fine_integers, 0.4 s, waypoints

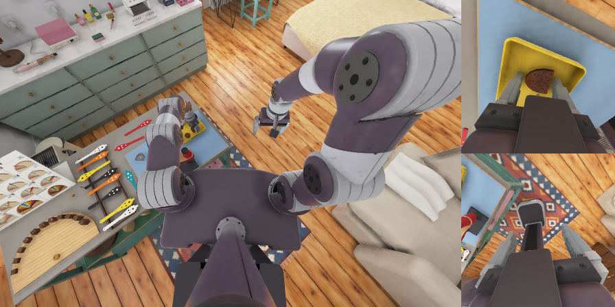R 319 -145 1221, 0 0 -100, 0 -100 0, 94. L 547 267 850, 1 0 -100, -64 -77 -1, 62. Base. Camera -1 2 1779, 36 1 -93, 2 -100 0
31909,-14460,122077,31412,2,-35,9400,54705,26716,85017,-29543,10656,-191,6233,0,0,0

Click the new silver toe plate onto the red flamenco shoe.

31895,-14445,122087,31420,2,-44,9400,54402,27158,87717,-29498,10786,-188,6233,-2,-2,-3
